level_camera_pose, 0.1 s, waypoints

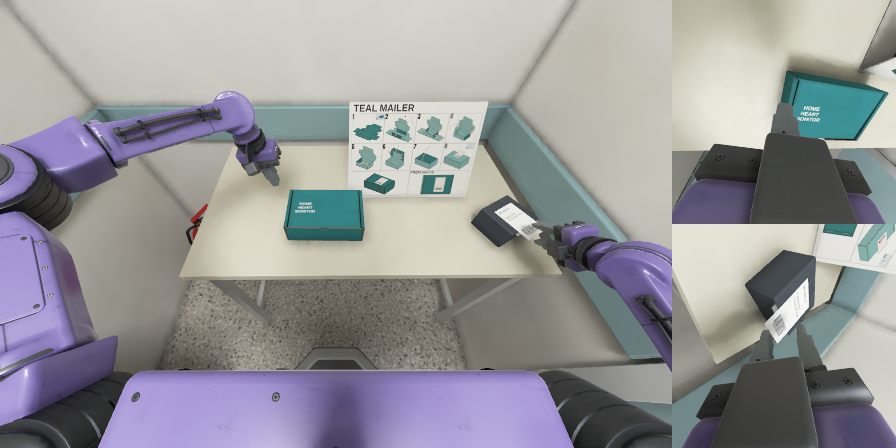R 532 488 311, 12 65 75, -30 -70 65, 36. L -177 457 475, 17 98 9, 99 -17 -1, 0. Base. Head 0 55. Camera 608, 0 82 57, 100 0 0
R633622328512565575470430565036 L456614369517598509599483499000 B500500500 E500500

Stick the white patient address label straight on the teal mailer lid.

R638624329512559580467427559036 L456614369517598509599483498000 E502500
